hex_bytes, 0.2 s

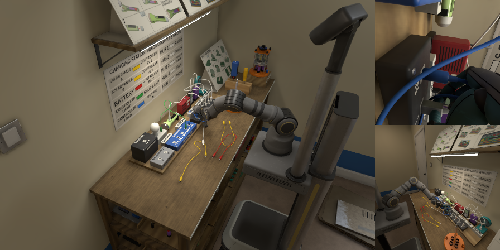R 81 943 1416, 26 61 75, -87 -19 45, 0, tips 12 29 91, 16 45 94, 6 38 52. Base. Camera 1002, 0 60 80, 100 0 0

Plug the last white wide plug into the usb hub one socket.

81A7F0816800800800FFF7FD7D88317F282C8398007F380D800800800
